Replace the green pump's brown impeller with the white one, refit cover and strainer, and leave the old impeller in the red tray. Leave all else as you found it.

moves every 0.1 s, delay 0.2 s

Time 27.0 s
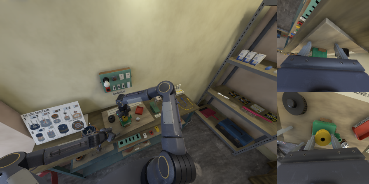C542 R469673360500600500573500568050e538580346 L450687339533573560412500548076e368616266

hold
R501493500 L501496500
R501486500500502500500 L502485501500500500500e502481505
R499483503500504500500e500493498 L505469505503500499500e501476502
R496485509500507500500e497498498 L508464509505500497500
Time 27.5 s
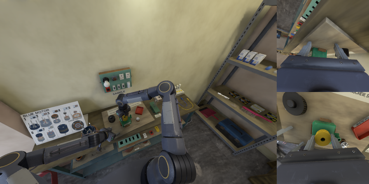C542 R469671360500600500574500567050e539579345 L450684339533573559412500548076e368613267

R490491522500510500500e490506501 L516472518508500495500
R485495534501512500500e482513505 L524483526511500494500
R482499540500513500500 L529493531512500494500
R482501542500514500500 L531499531512500494500
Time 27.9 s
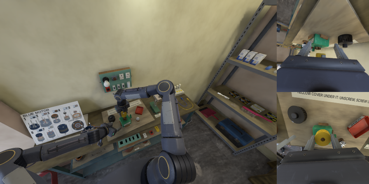C542 R465666369500600500583500556050e535580346 L457672346537564567412500548076e370613269

R485509535501515500500 L526503525510500495500
R489518525501514500500 L519504518508500496500
R502498498499500499500 L500499498500500500500
hold
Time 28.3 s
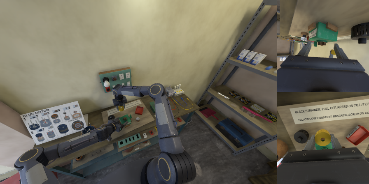C542 R460667381499600500590500543050e527585347 L468673358542551575413500548076e376632275

R499499499500500500500 L495498495
R501500499
hold
hold
